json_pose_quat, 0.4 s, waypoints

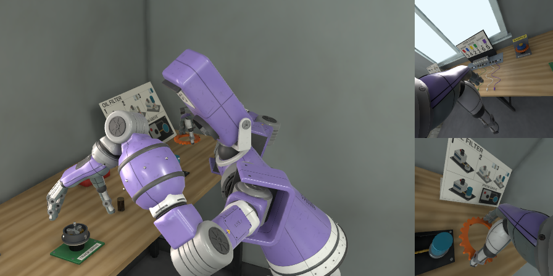R 203 -718 152, 1 -2 -100, 36 -93 2, 94, tips 15 -6 124, 24 103 125, 7 103 126, -10 42 56. L 463 308 380, 0 0 -100, -100 0 0, 96, tips 15 12 123, 21 -106 124, 4 -106 125, -13 -107 122. Base. Camera 267 1314 933, -7 -93 -36, -100 7 1
{"right": {"position": [0.203, -0.718, 0.152], "rotation": [0.009, 0.983, 0.184, 0.001], "gripper": 0.094, "thumb": [0.015, -0.006, 0.124], "index": [0.024, 0.103, 0.125], "middle": [0.007, 0.103, 0.126], "ring": [-0.010, 0.042, 0.056]}, "left": {"position": [0.463, 0.308, 0.380], "rotation": [0.000, 0.707, -0.707, 0.001], "gripper": 0.096, "thumb": [0.015, 0.012, 0.123], "index": [0.021, -0.106, 0.124], "middle": [0.004, -0.106, 0.125], "ring": [-0.013, -0.107, 0.122]}, "base": [0.000, 0.000, 0.000]}

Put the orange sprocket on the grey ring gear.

{"right": {"position": [0.283, -0.590, 0.151], "rotation": [0.005, 0.977, 0.213, 0.000], "gripper": 0.079, "thumb": [0.016, 0.014, 0.127], "index": [0.023, 0.091, 0.128], "middle": [0.007, 0.094, 0.126], "ring": [-0.010, 0.043, 0.056]}}
